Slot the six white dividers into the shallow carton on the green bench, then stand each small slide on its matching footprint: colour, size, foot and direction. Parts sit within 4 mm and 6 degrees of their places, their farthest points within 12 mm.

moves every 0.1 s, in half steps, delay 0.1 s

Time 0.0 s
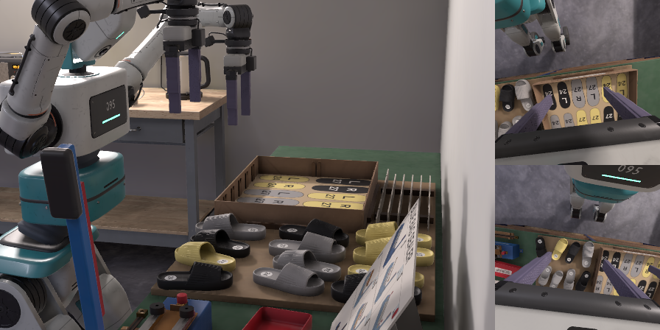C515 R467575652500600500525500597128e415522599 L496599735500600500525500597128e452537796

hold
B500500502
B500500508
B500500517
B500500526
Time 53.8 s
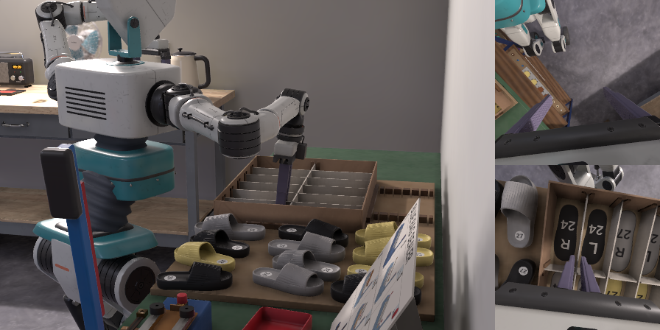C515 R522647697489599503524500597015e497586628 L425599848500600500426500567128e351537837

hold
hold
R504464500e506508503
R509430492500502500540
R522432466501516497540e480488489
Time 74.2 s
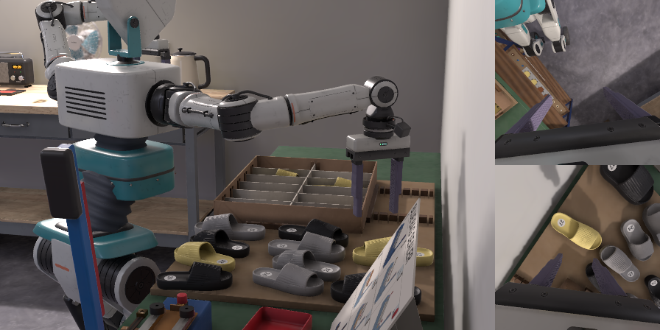C515 R571633634500600501402500481075e497577628 L426599848500600500426500567128e351537837

R501528439497546499500
R502520468497524499500
hold
hold
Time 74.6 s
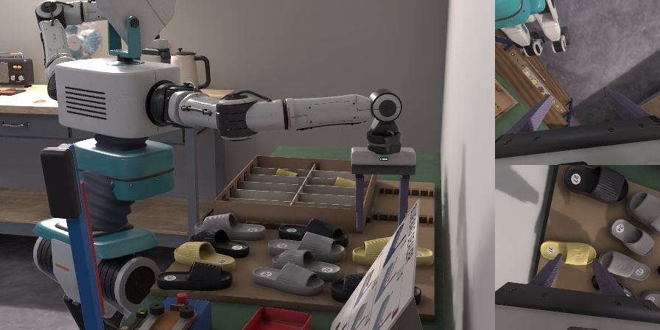C515 R571637622500600500401500511075e496576628 L426599848500600500426500567128e351537837

R498498501500498500500
R500500500
hold
R501504502
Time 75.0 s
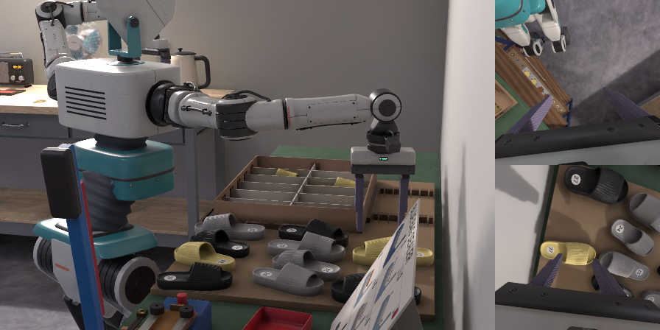C515 R571637622500600500401500510075e496576628 L426599848500600500426500567128e351536837

R500524500
R502546499
R502548499e502514499
R500536500500500500483e502514499
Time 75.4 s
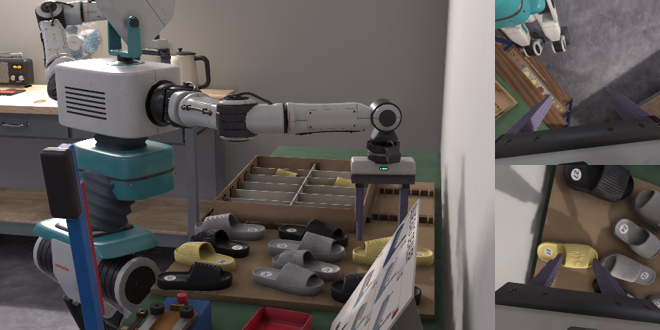C515 R571644622500600500401500510075e496577628 L426599848500600500426500567128e351536837

R500518500
R498506501
hold
R500500500
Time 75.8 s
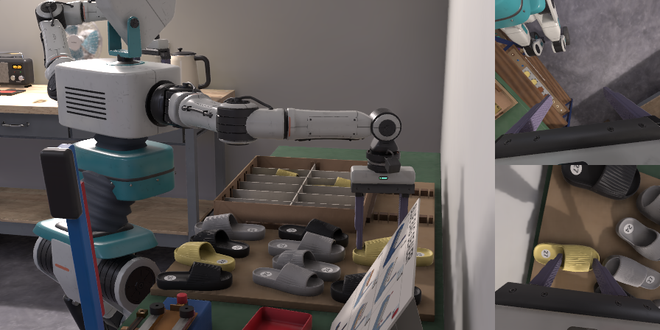C515 R571648622500600500401500510064e496579628 L426599848500600500426500567128e351537837

R502500499500500500494
hold
R500500500
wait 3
R500474500
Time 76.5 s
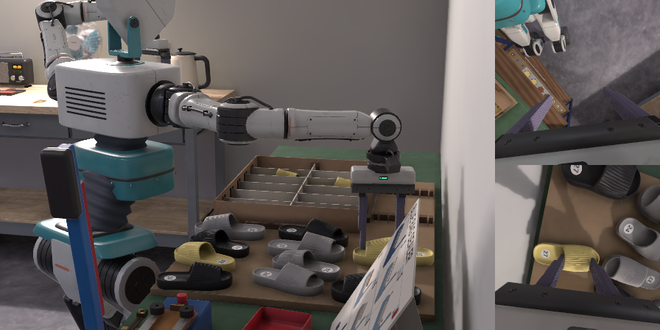C515 R571648622500600500401500510061e496579628 L426599848500600500426500567128e351537837

R500446500
R498420501
R499410505500496500500
R498426529500474500500e505492504
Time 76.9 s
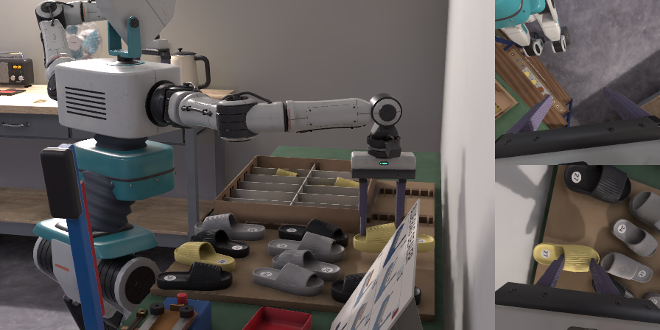C515 R571637622500600500401500510061e496576628 L426599848500600500426500567128e351537837

R496452556500448500500e504488502
R494474577500428500500e501484502
R494488589501418502500
R495496594501414502500
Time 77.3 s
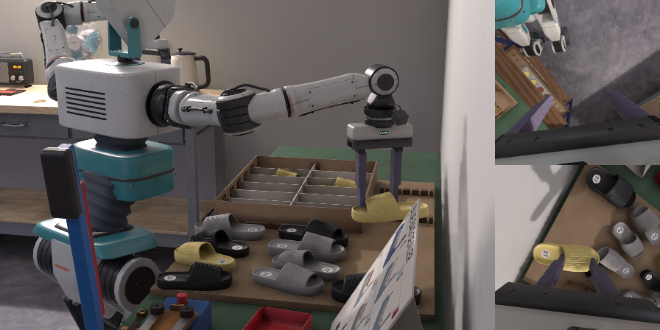C515 R570625633500600499403500476061e496573628 L426599848500600500426500567128e351537837

R495500594500414500500
R494500592502416499500
R494500592503416501500e522512510
R494500592501416502500e530514515
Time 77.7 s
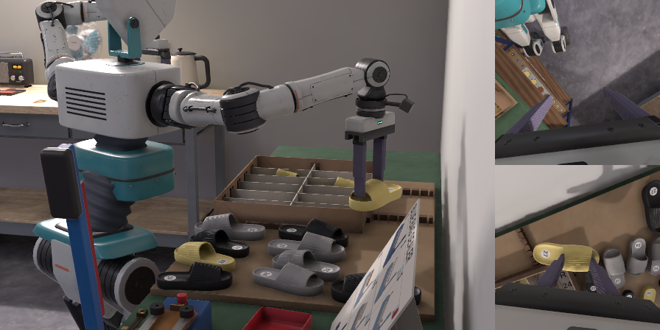C515 R569625653500600499437500422061e499573630 L426599848500600500426500567128e351537837

R495500594501414502500e534514519
R495500594501414502500
R494500592500416500500
R494502592500416500500
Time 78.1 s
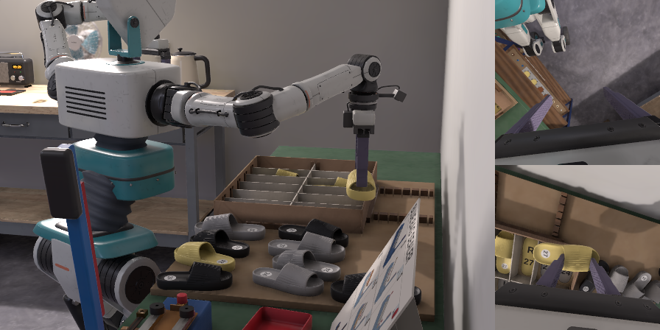C515 R568625673500600499497499400061e507576634 L426599848500600500426500567128e351536837

R494500592503414501500
R494500592503414501500
R494502592500416500500
R494506592500416500500
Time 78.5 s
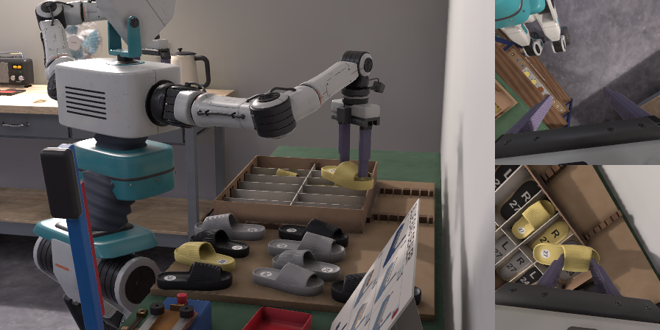C515 R566625694500600500558500419061e516578642 L426599848500600500426500567128e351536837

R494512589501418502500
R496520572503432501500
R497526550502452499500
R497518527502476499500
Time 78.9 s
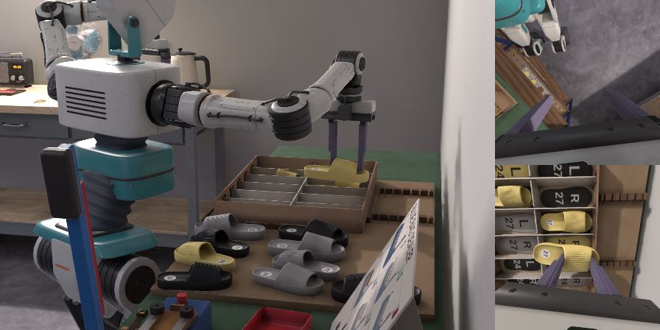C515 R565628712500600500594500465061e526582652 L426599848500600500426500567128e351536837

R499506510500492500500
hold
hold
R502522499
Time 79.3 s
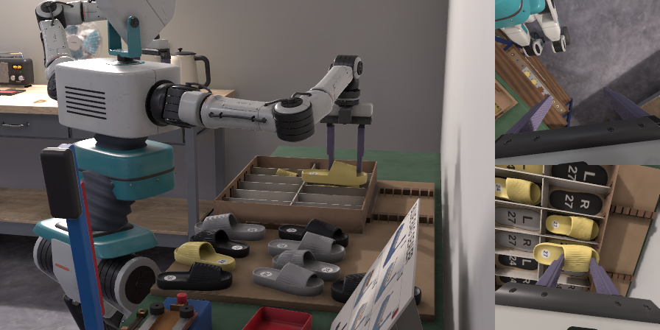C515 R565630716500600500597500476061e527583654 L426599848500600500426500567128e351536837

R502544499
R500558500
R500560500
R500550500
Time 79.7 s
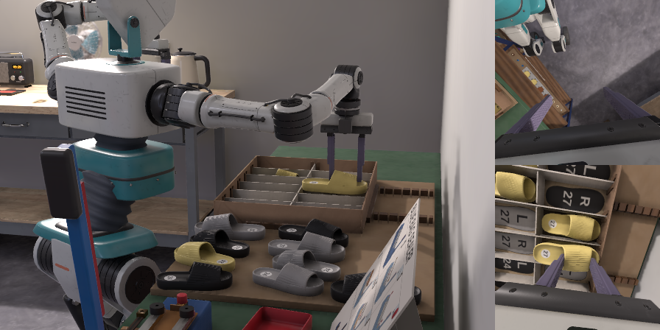C515 R565638715500600500597500475061e526583653 L426599848500600500426500567128e351536837

R500534500502500499514
R500518500
R500510500
hold
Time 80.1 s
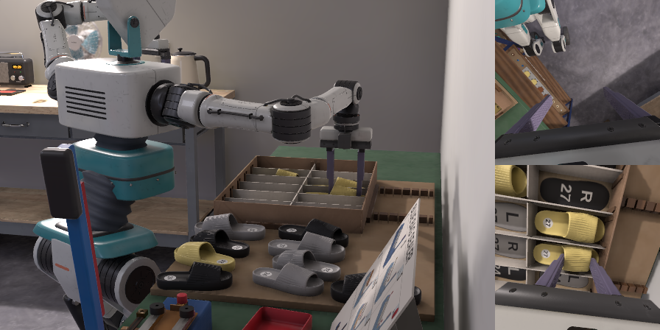C515 R565646716501600500597500475072e525584652 L426599848500600500426500567128e351536837

hold
hold
R500462500
R497430495
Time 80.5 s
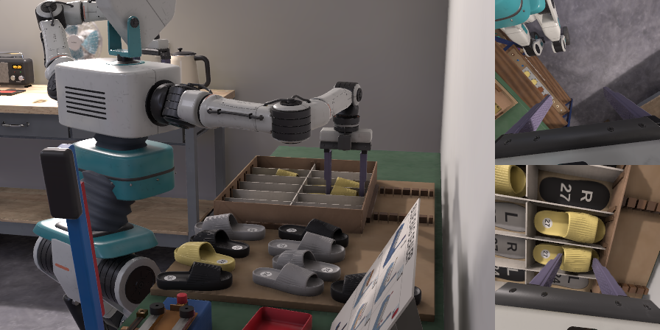C515 R565647716501600500597500475075e525584652 L426599848500600500426500567128e351536837

R487432466501504502500
R478452432503510501500e456476445
R469472404506512499500e426470421
R464490387506514499500e403470413
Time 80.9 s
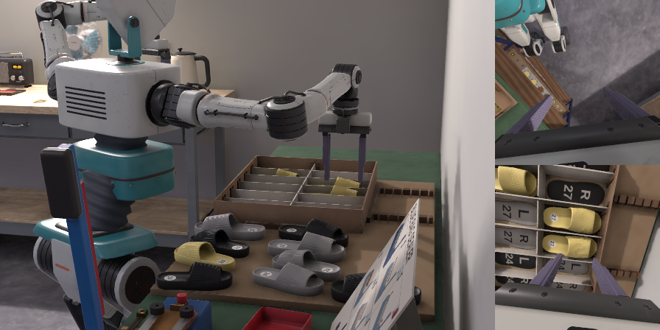C515 R563634708500600501596500472075e521580646 L426599848500600500426500567128e351537837

R461498382506516499500e390474419
R461500382504514500500
R461500382503514498500
R463500381503514498500
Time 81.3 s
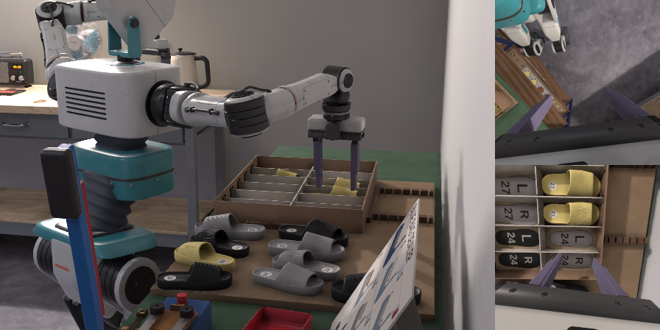C515 R554632683503600506593500462075e497575629 L426599848500600500426500567128e351537837

R464504382506516499500e393502468
R466512386506514499500e404510478
R472522409503512498500e428508489
R480528438500508500500e452508493
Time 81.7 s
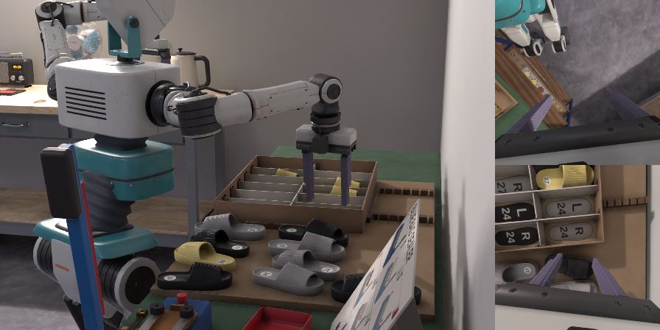C515 R546634658505599510588500452075e474574621 L425599848500600500426500567128e351537837

R491518468
R497506490
hold
hold
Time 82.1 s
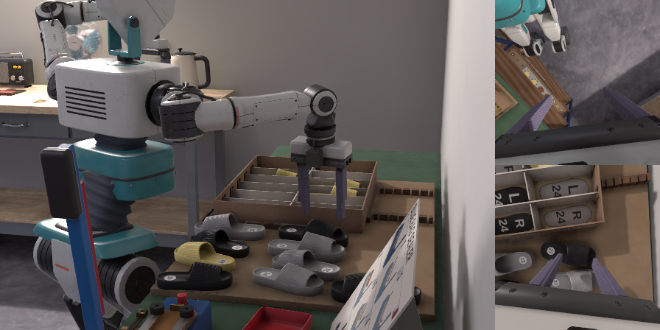C515 R543637649506599511586500449075e467575621 L426599847500600500426500567128e351536837

R504524502
R505548504
R506548506
R505534504499500498483
